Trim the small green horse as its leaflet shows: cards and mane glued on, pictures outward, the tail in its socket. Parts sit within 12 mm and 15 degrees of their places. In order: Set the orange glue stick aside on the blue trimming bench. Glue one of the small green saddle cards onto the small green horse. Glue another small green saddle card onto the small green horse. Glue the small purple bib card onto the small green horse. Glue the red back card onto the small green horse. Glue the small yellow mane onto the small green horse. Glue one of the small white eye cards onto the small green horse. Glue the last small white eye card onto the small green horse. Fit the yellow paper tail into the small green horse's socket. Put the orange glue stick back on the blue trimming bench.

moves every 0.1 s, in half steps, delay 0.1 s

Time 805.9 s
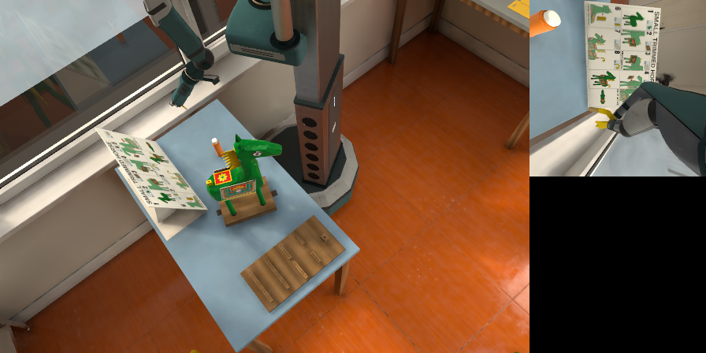C562 R367797493445577534453506412000t515539624i517552626m506545563e392665497

hold
hold
hold
hold
R494484479498494502500
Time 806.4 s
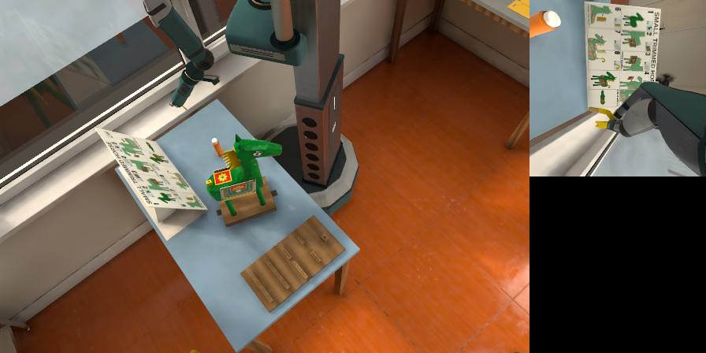C562 R367797493445577533454506412000t515539624i517552626m506545563e392665497

R487468454497490507500
R484454432498484509500
R487446417496480511500
R495444407496478511500
R503444404496478509500
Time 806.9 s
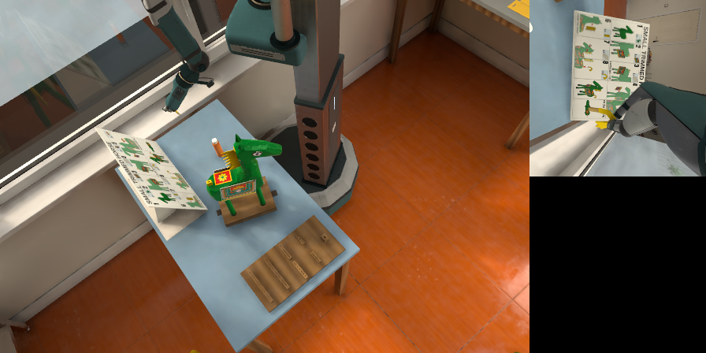C562 R364789481438574527462502408000t515539624i517552626m506545563e398658490

R513444402496478509500
R522446400494476509500
R533450399496476509500
R541454400495476507500
R549456402495476505500
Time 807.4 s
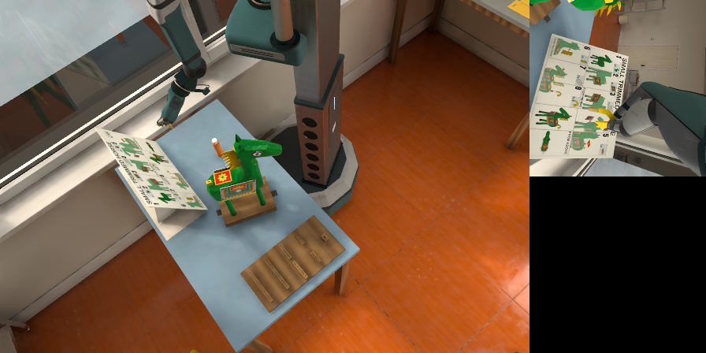C562 R367773452427568508485496401000t515539624i517552626m506545563e411647479

R557458407497476505500
R565462409497474505500
R568466415497476505500
R565472430496478503500
R558478443496482503500
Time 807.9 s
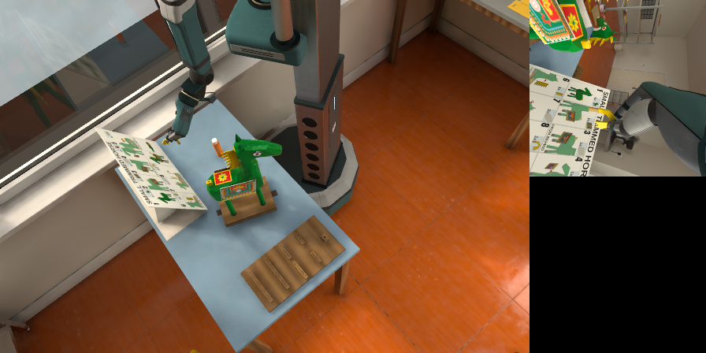C562 R382762426424564489508492401000t515539624i517552626m506545563e425639471

R548486456498486500500
R538488466498490500500
R523494481498494500500
hold
R502500500
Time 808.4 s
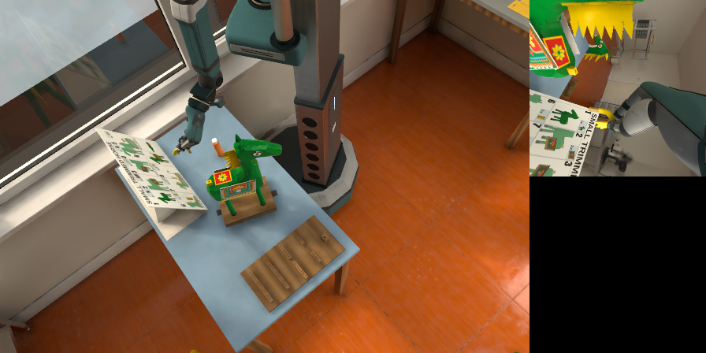C562 R393757415425563479519491402000t515539624i517552626m506545563e433637468

hold
hold
R506512478500496500500
R514524456498494498500t503511496
R520534447498492498500
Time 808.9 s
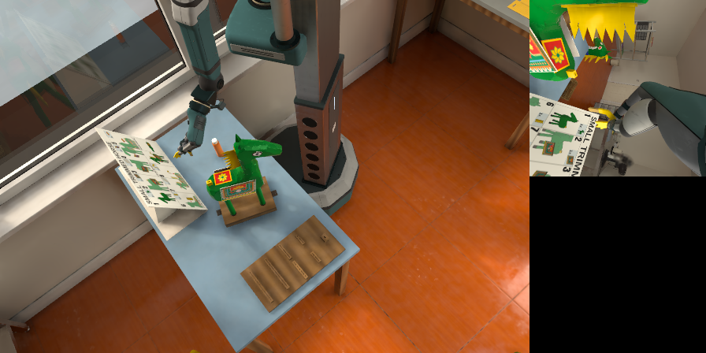C562 R394759412426563478521490403000t515539624i517552626m506545563e433638467

R524538446498492498500
R526538456497492496500
R526534468
R520528480498496498500
R518522486500496498500
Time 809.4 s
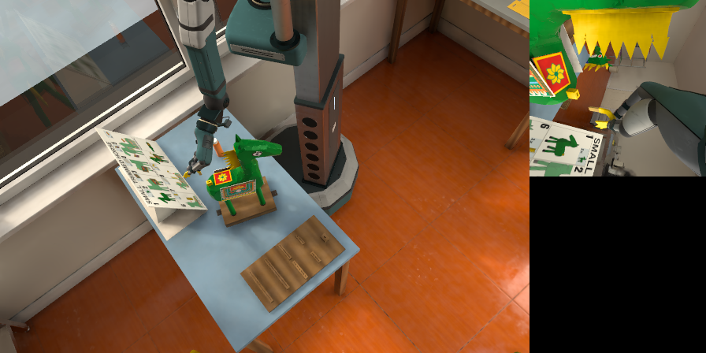C562 R399769400429564472527488404000t516539624i517552626m506545563e434648458

R511512494
hold
R502500500
hold
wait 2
R506504499500498502500
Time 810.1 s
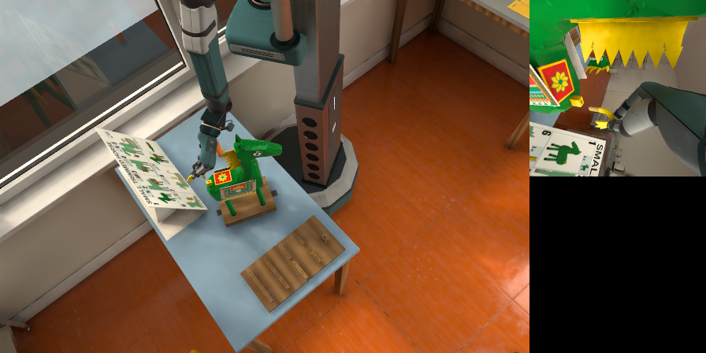C562 R401772399429565471528488405000t516539624i517552626m506545563e435651456

R511510496500496502500
R513512493
R509512496502498500500
R506508499
hold
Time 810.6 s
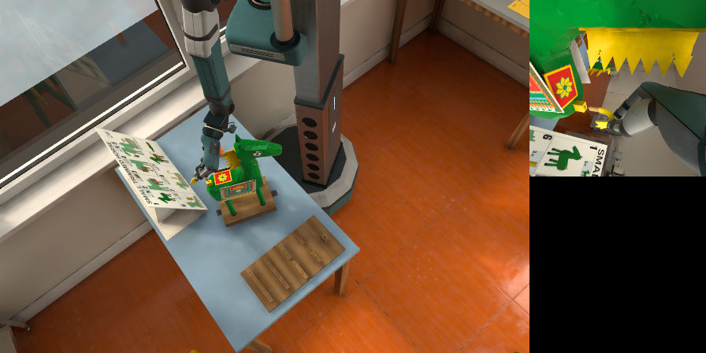C562 R403774398430564470530489405000t516539624i517552626m506545563e436653455

hold
R500500500
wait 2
R500502502
R500504502
R498506500
R498508500
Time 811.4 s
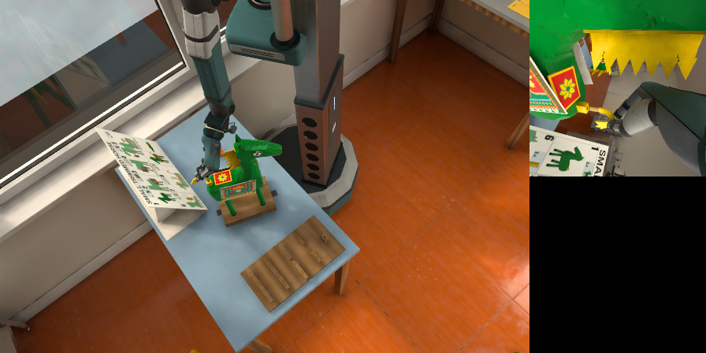C562 R404775398430565470530489405000t516539624i517552626m506545563e436654455

hold
hold
hold
R502500500
R502502500
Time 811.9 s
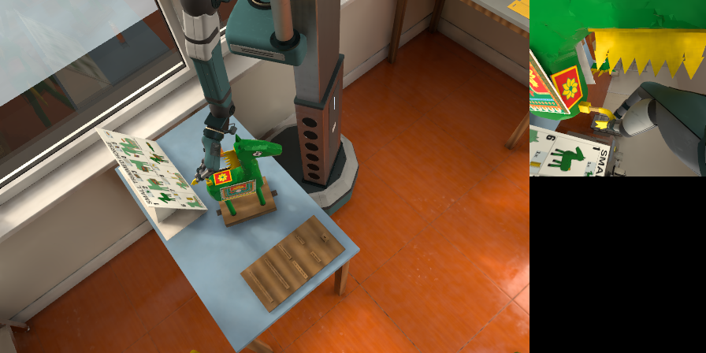C562 R403776398430565470530489405000t516539624i517552626m506545563e436655454

hold
R500504502
R500504502
R500504500
hold
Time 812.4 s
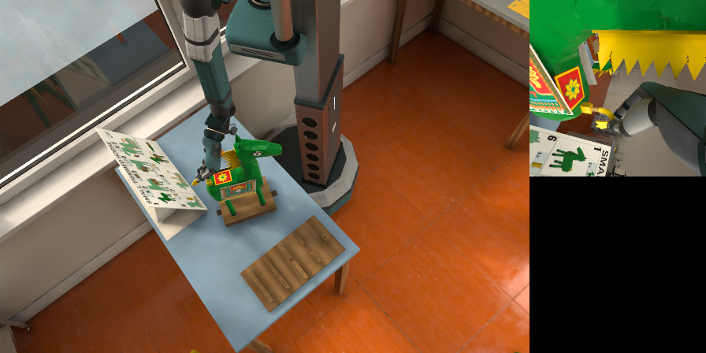C562 R404777398430565470530489405000t516539624i517552626m506545563e436656454

hold
hold
R502502500t502517493i503483493
R502504500t504525489i505475488
R500506500t504525488
R500506500i505474488
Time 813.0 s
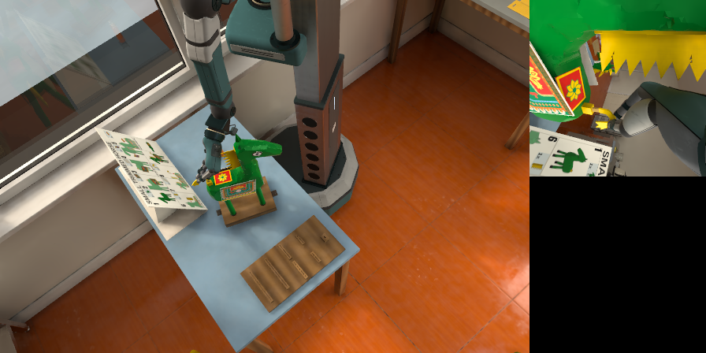C562 R404778398430565470530489405000t515540624i517552626m506545563e436657454

R500506502
R502506502t504524489i505474487
R500506500
R500506500500500500500
R500506502
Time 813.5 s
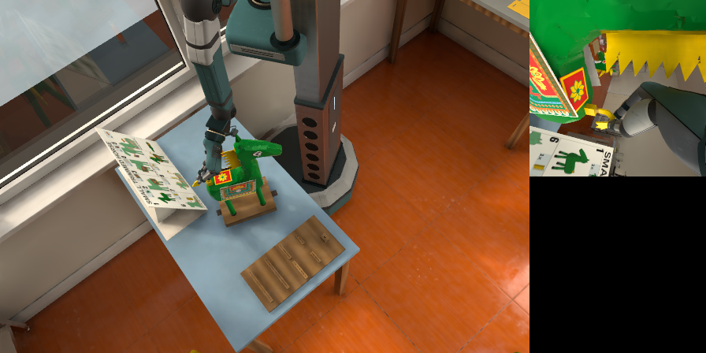C562 R404779397430565470530489405000t515540624i517551626m506545563e435658453

R502506502
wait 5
Rt502513495i502487495
Rt501500500i500499500
Rt500498500i500502500
Rt500496500i500504500
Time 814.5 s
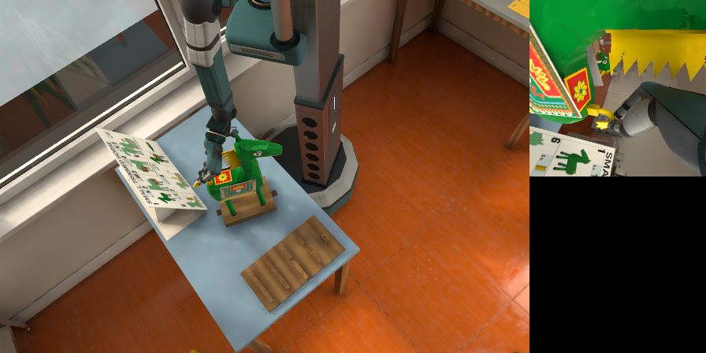C562 R404780398430565470530489405000t514539624i516552626m506545563e435659453

R500500500t501492500i499511499m500499503
Rt501491500i498513499m500499507
Rt501494500m500498507
Rt500499500i499504500m500498505
Rt500502500m500499504
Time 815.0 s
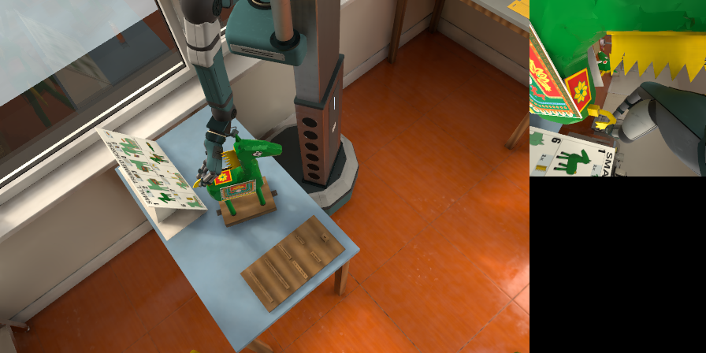C562 R404780398430565470530489405009t515529624i515563625m506544569e435659453

Ri500498500
hold
Ri500499500m500501502
hold
R500494500
R500484500
R496472501
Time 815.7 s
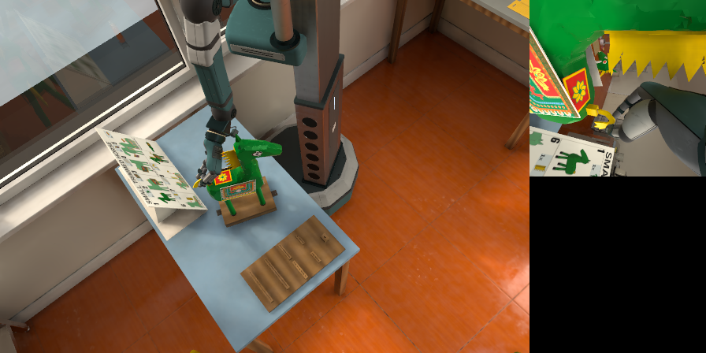C562 R404780397430565470530489405007t515531624i515563625m507543574e435659453

R493464504
R484456511500504502500
R474448522500506502500
R469446537503506504500
R468450555503508504500
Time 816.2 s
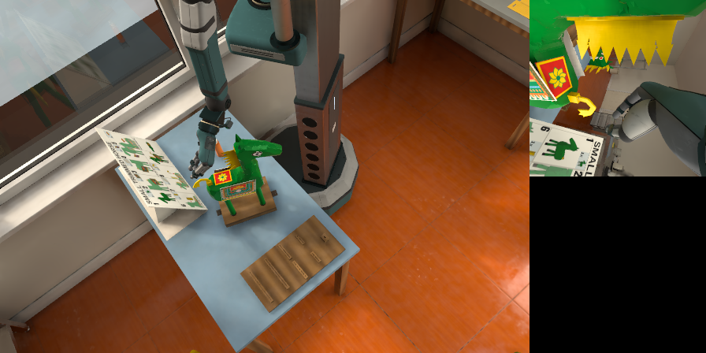C562 R400768401428564472528490404007t515531624i515563625m507543574e435649458

R471458567503510504500
R476466572503510504500
R484474571503508504500
R488480560503506504500
R492486542502504502500
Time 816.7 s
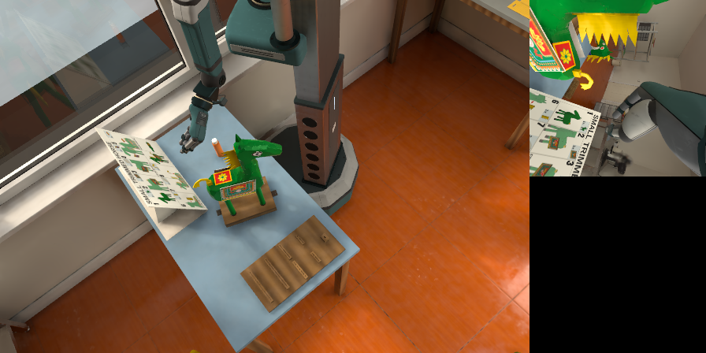C562 R394758419424562480521493402007t515531624i515563625m507543574e433637468

R496494519
hold
hold
R498500502500500500500
R487490507500502502500
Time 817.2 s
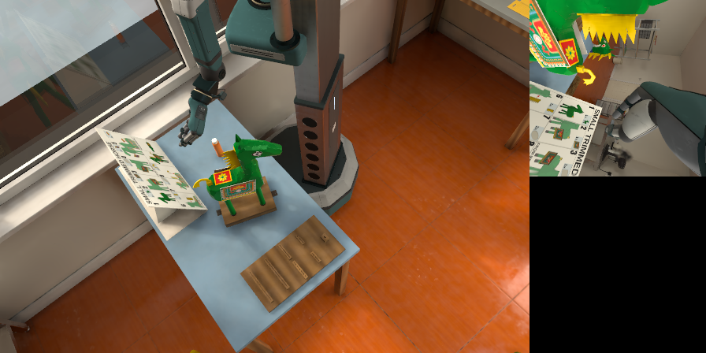C562 R394757423424562481519494402007t515531624i515563625m507543574e432635470

R466474513501506504500
R444460524499510506500
R428446535500514508500
R421438545500516510500
R419434551500516510500
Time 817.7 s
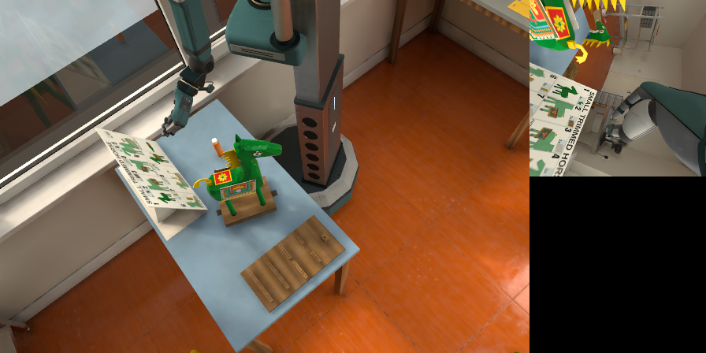C562 R380747429419558488511495401007t515531624i515563625m507543574e430629477

R418432558500518510500
R421432563502518510500
R426432570502518512500
R429432574502518512500
R437436572502518510500
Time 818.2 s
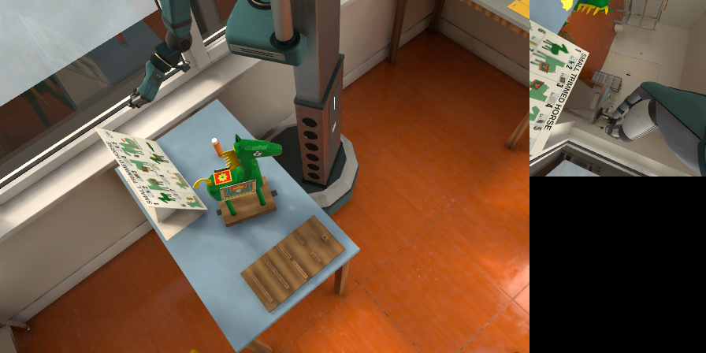C562 R362730444414551501497496400007t515531624i515563625m507543574e431619494

R448444568504516507500
R465462550503510505500
R482482524501506504500
R494496509500502502500
hold
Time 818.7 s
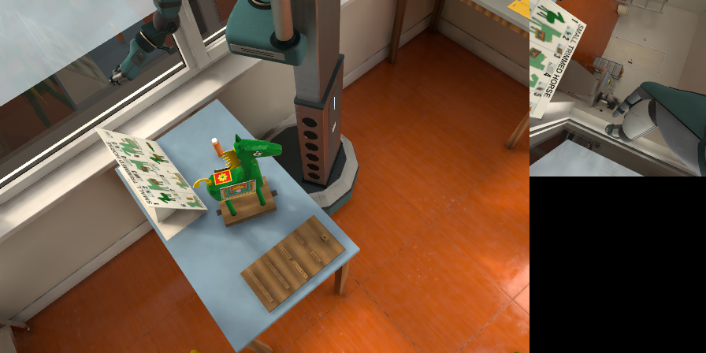C562 R350717458411545511486497401007t515531624i515563625m507543574e435613504

hold
hold
hold
Rt500496501i500506501m499500504
Rt500483503i499520503m499502520
R500500500t500470502i501530501m498522542
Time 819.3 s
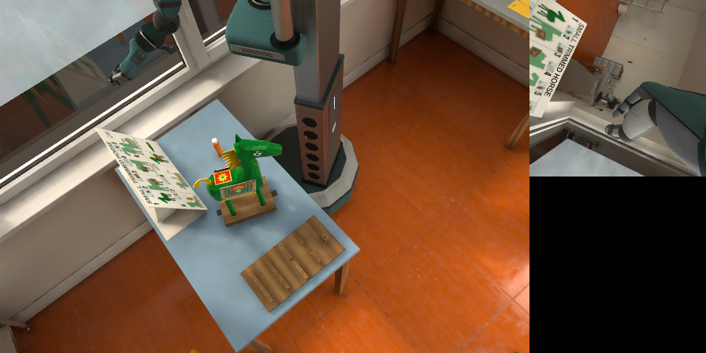C562 R350717458411545512486497401008t515531624i515564626m506543575e435613504

Rt501466499i504533498m498555545
Rt500472496i505524496m498553530
Ri505514497m500537509
Rm500519500
hold
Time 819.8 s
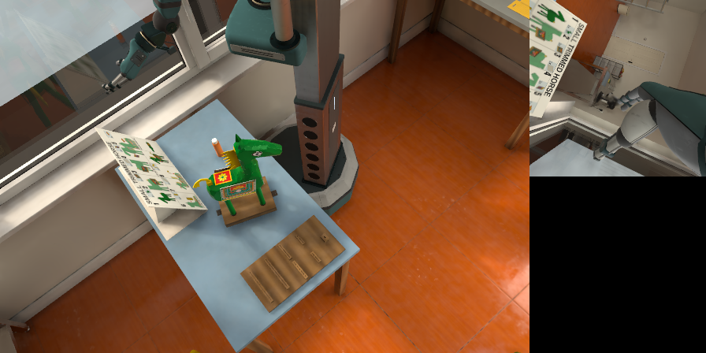C562 R350717458411545512486497401090t515493624i519603625m504593626e435613504

hold
hold
B498500498
B491500492
B480500483
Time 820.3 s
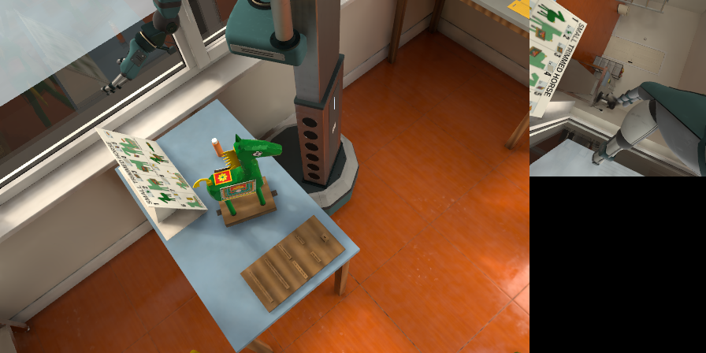C562 R350717458411545512485497401096t515488623i521606624m504606625e435613504

B469501473
R506498499 B460501464
B452502459
R500500502 B444502452
B439503448
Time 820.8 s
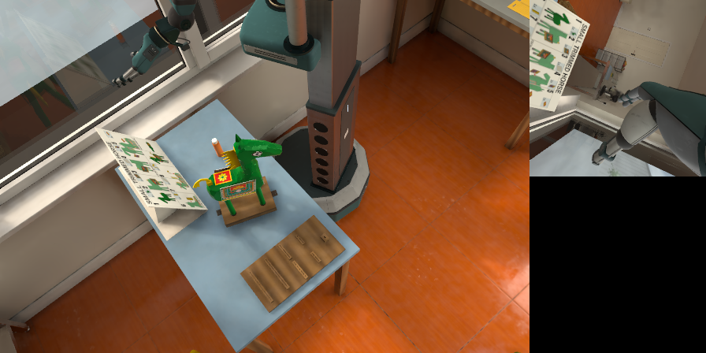C562 R360717466413545521475497403096t515488623i521606624m504606625e450613501

B436503445
B434503444
B434504444
R498500500 B437503445
B441503451
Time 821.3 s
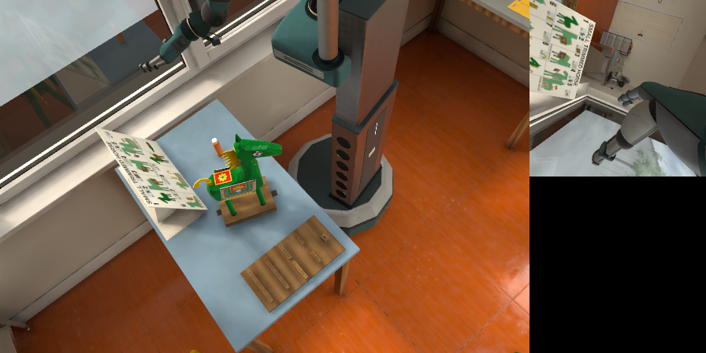C562 R383717477420545539455497411096t515488623i521606624m504606625e478613493

B447503455
B454502462
B464501472
R498502500 B474501478
B484501486
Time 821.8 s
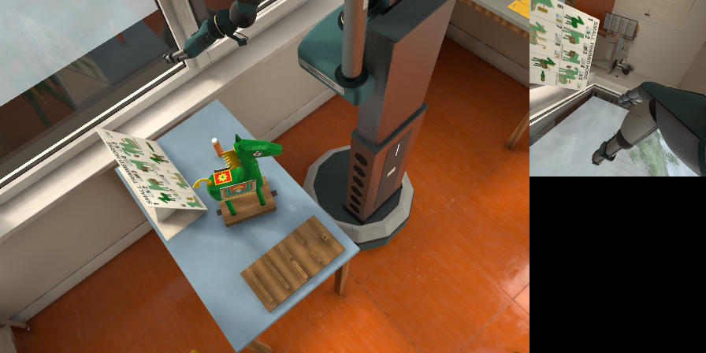C562 R401717480426545551442497419096t515488623i521606624m504606625e498613482

R496502503 B492501495
R498500500 B487501500
B473500501
B460500502
B456500502
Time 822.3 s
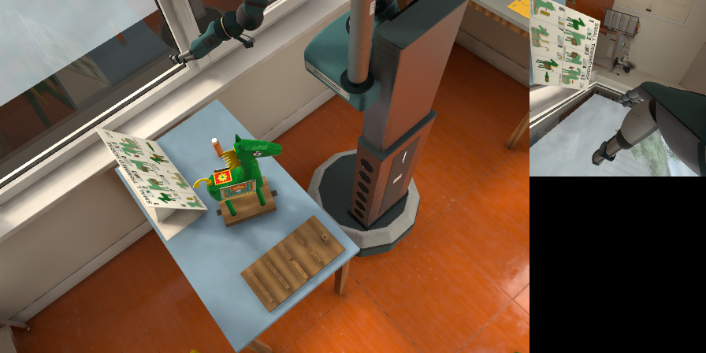C562 R407718478428545553439497421096t515488623i521606624m504606625e504614475

B461500501
B474500501
hold
hold
hold
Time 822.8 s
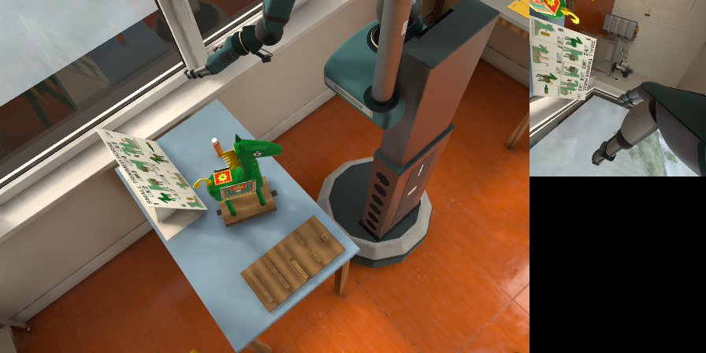C562 R419717463428545553440497420096t515488623i521606624m504606625e515613462

hold
hold
hold
hold
hold
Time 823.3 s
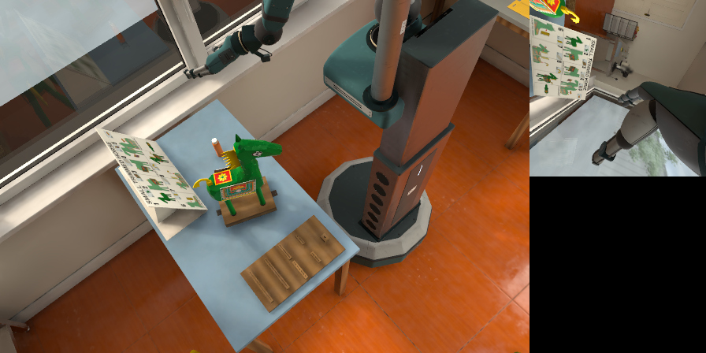C562 R419717463428545553440497420096t515488623i521606624m504606625e515613462

hold
hold
R500502500
R500508500e500508500
R500514500e502516500
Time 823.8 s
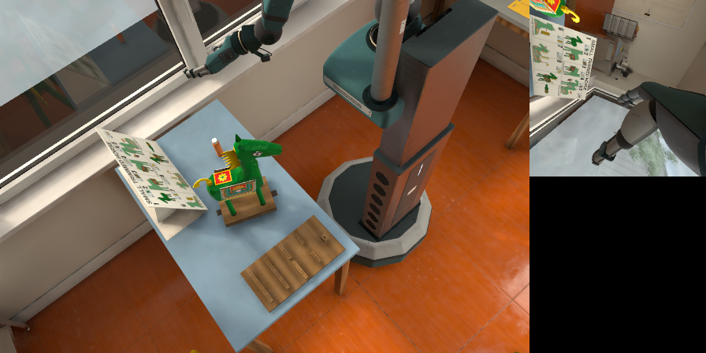C562 R418717464428545553440497420096t515488623i521606624m504606625e515614462

R500520500e502522500
R500528500e500528500
R500536502e500536500
R500540502e500540500
R500544500e496542499
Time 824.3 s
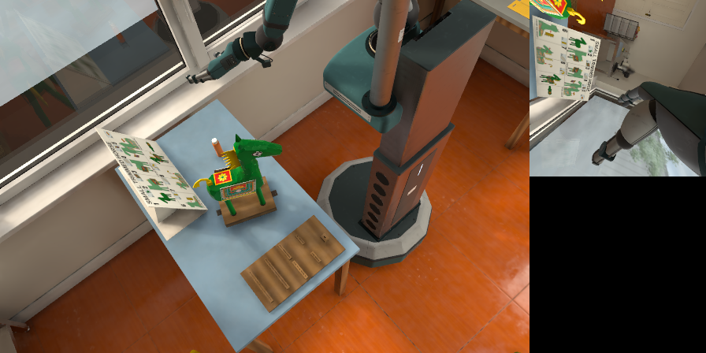C562 R418724464428545553439497420096t515488623i521606624m504606625e514620462

R502548500e492544500
R500546500e494544499
R500544500e498542500
R500540500e500542500
R500538500e502540500
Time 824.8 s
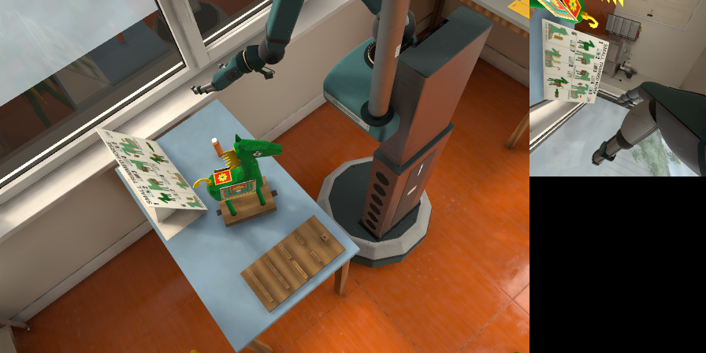C562 R418736464428545553439497420096t515488623i521606624m504606625e513632462

R500540500e500540500
R500542500e498542500
R500540500e502540500
R500540500e502540500
R502538500e502540500
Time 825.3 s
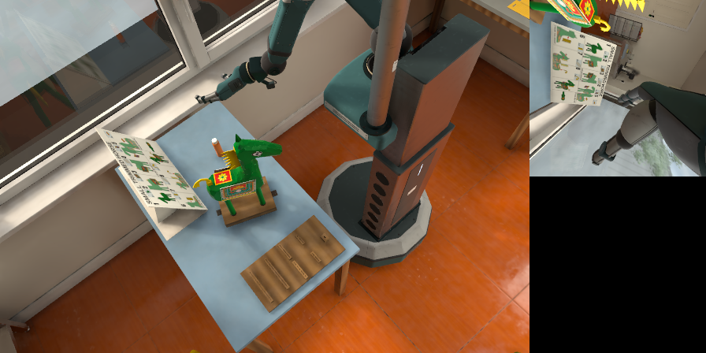C562 R418748464428545553440497420096t515488623i521606624m504606625e513644462

R500538500e502538500
R500542500e500540500
R500542500e500542500
R500542500e500542500
R500540500e500540500
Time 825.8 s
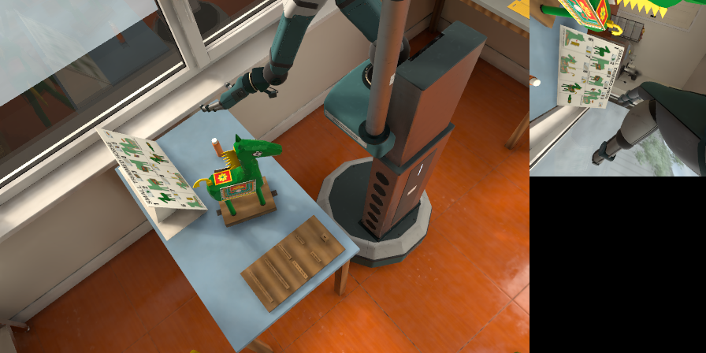C562 R418760464428545553440497420096t515488623i521606624m504606625e513655462

R500540500e500540500
R500538500e502540500
R502542500e500540500
R502540502e500540500
R500538500e502540500
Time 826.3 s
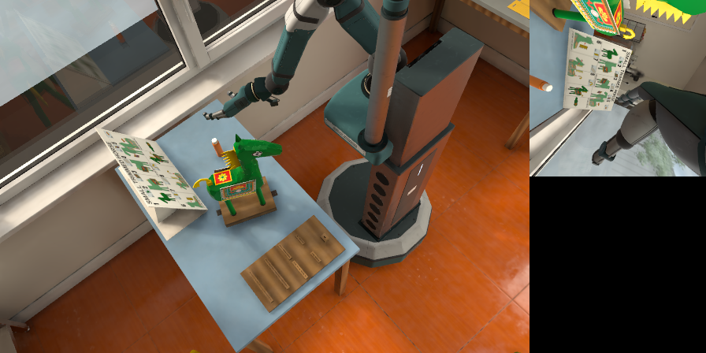C562 R418770464428545553440497420096t515488623i521606624m504606625e513666462

R500540500e500542500
R500540500e500540500
R500540500e500540500
R500542500e500540500
R500542500e500542500
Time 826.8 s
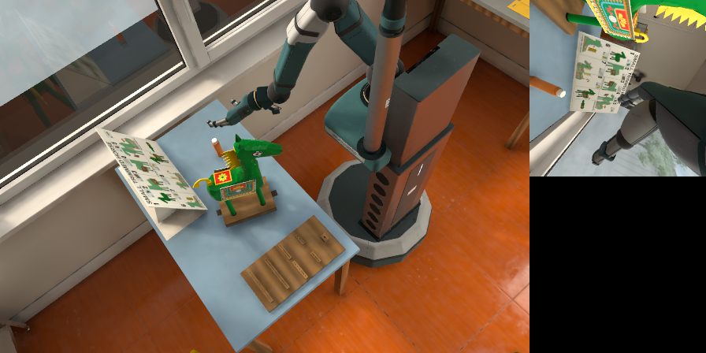C562 R418781464428545553440497420096t515488623i521606624m504606625e513677462

R500540500e502540500
R500540500e500540500
R500540500e500540500
R500538500e502540500
R502540500e502540500
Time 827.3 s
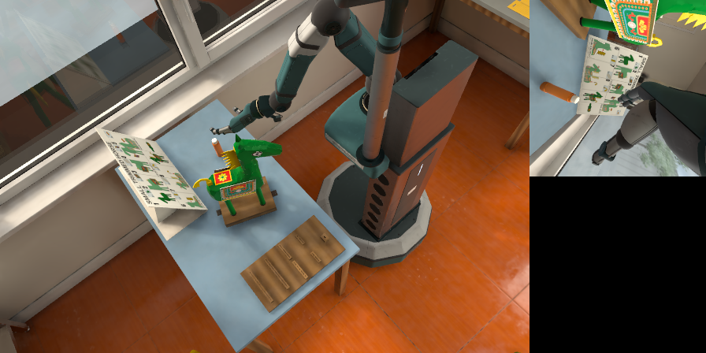C562 R418793464428545553440497420096t515488623i521606624m504606625e513689462

R502540502e500540500
R500540500e500540500
R500538500e502540500
R500536500e506538501
R500528500e510534500
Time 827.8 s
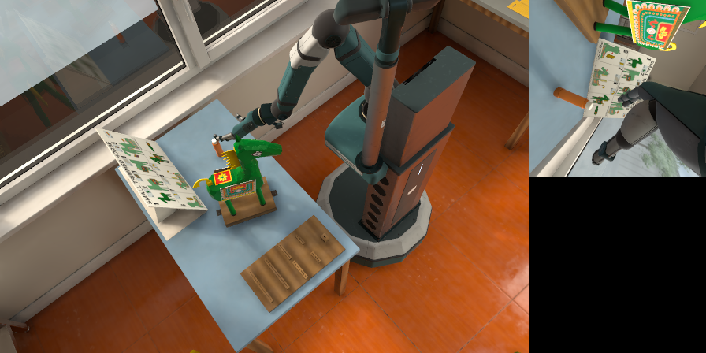C562 R418804464428545553440497420096t515488623i521606624m504606625e513700462

R500522500e508526500
R500516500e502516500
R500508500e498508500
hold
hold
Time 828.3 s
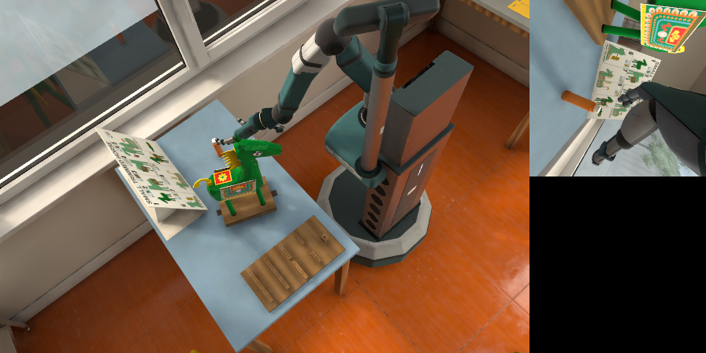C562 R418809464428545553440497420096t515488623i521606624m504606625e515706462

R489516494502498500500t500516501i500488501m500488500
R477530486502496500500
R470538482502496500500t500514501i500487501m500489500
R470540482502496500500t500512500i500489500m500488500
R470542484502496502500t500506500i500489500m500488500
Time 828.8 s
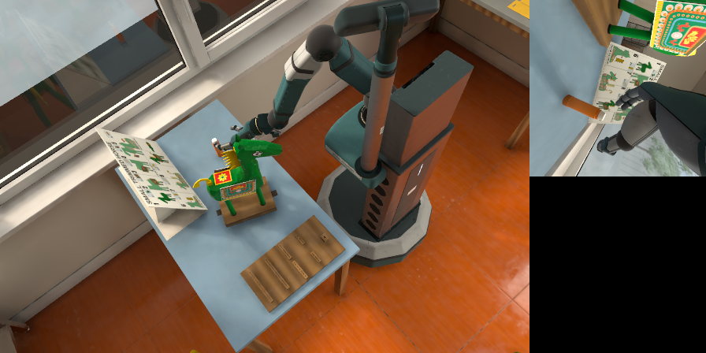C562 R413816461427544552441499419074t515504624i521592626m504594625e508710461

R471544486502496502500t500506500i500491500m500489500
R470544494502498500500t500504500i500496500m500495500
R472542504m500499500
R474538511500502500500t501511499i500494499m500497499
R476534513500504500500t500502500i500497500m500498500
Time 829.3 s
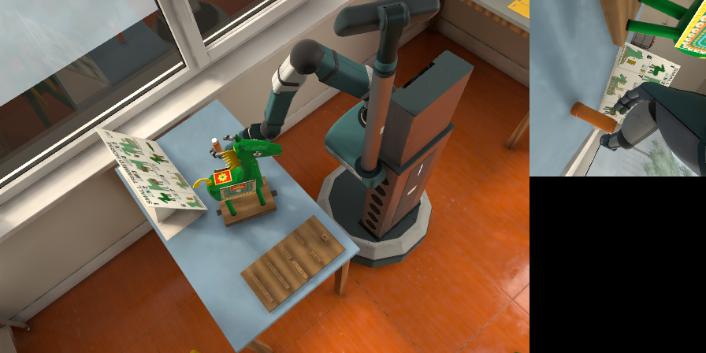C562 R405828460426543552442500418054t515513624i521581626m504582626e496720460

R480526514t501508499i500493499m500495499
R486518511500502500500t500496500i500502500m500500501
R491510506i500503500m500501500
hold
hold
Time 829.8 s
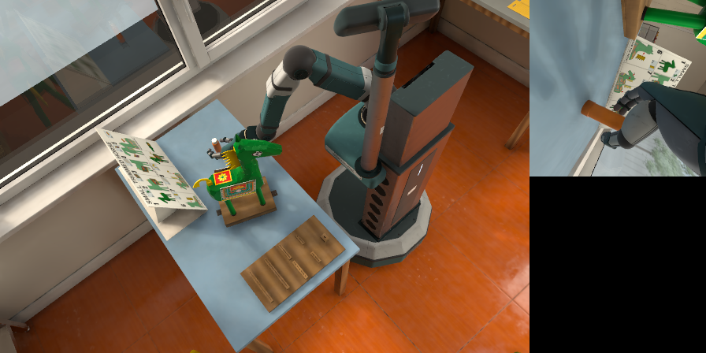C562 R401833463428543554441500420048t515516624i521578625m504579625e490726461

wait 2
Rt500505500i500495500m500495500
hold
Rt500505500i500495500m500495500
Rt500504500i500495500m500495500
Rt500504500i500495500m500495500
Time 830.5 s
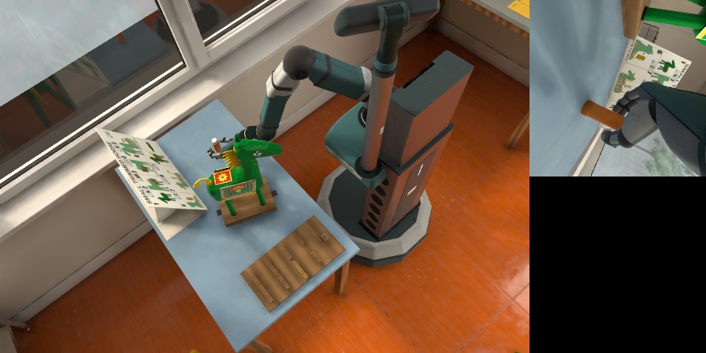C562 R401833463427543554441500420042t515518624i521575625m504576625e490726461

Ri500495500m500495500
Rt500503500i500495500m500495500
Rt500503500i500495500m500495500
Rt500504500i500495500m500495500
Ri500495500m500495500
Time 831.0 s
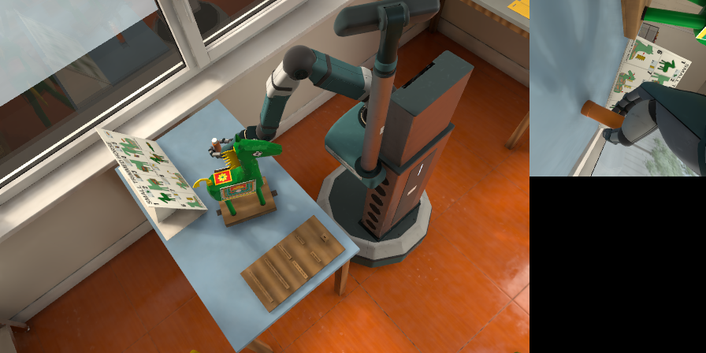C562 R401833463427543554441500420029t516523624i521567625m504567625e490726461

Rt499504500i500495500m500495500
Rt500499500i501500500m500495500
Rt500499500i500501500m500495500
Rt500504499i500496499m500499499
Rt501512498i499492498m500499499
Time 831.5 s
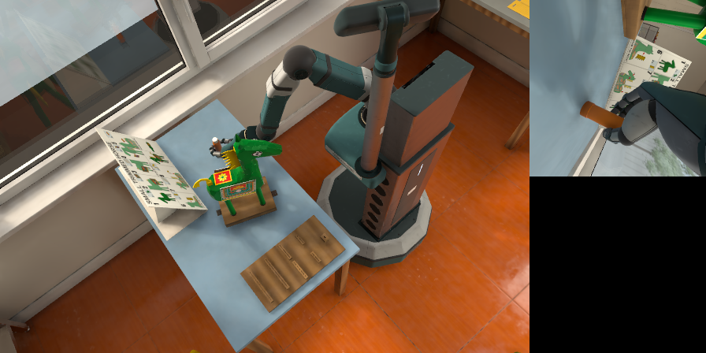C562 R401833463427543554441500420025t515523625i521565626m504561626e490726461

Rt501518496i499488497m500498498
Rt501518496m501496498
Ri500488497m501495498
Ri500488496
Rm500495498
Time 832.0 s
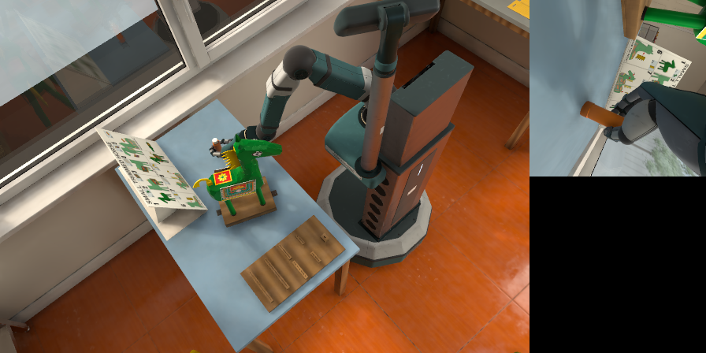C562 R401833463427543554441500420022t515526624i521563626m504562625e490726461

hold
R502498500
R502492500
R500488500
R500488500
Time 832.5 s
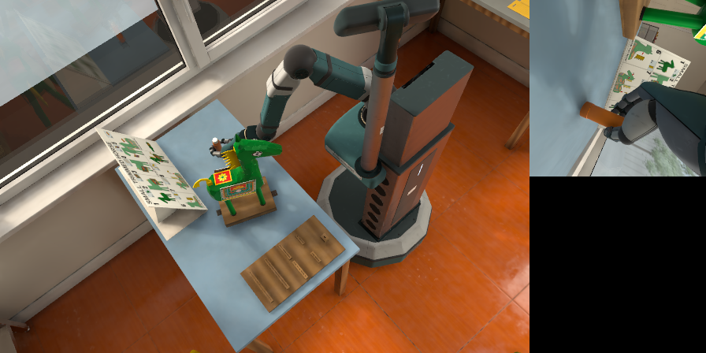C562 R401832462427543554441500419021t515526624i521563626m504562625e491725461

R500490502
R500492502
R500494500
hold
hold
